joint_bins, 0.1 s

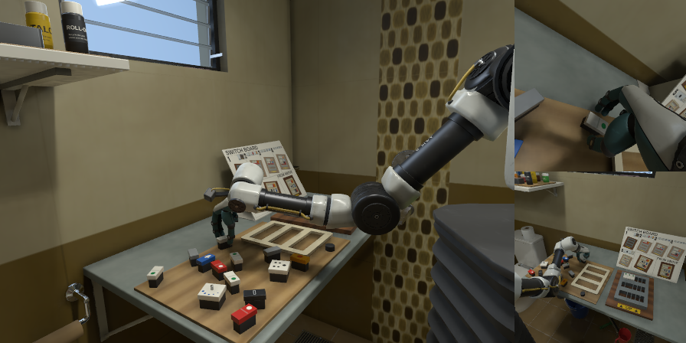R joints 36 8 64 -21 -69 45, 617 -379 42, 4 -4 -100, 70 -71 6, 43, tips 15 18 124, 24 76 125, 6 76 125, -10 41 66, -21 39 60. Torso joints 365. Base. Camera 380 446 393, 15 -97 -18, -99 -15 -4

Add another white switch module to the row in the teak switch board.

128 128 128 128 128 128 71 128 137 128 128 118 128 128 118 128 128 128 128 128 128 128 128 128 128 128
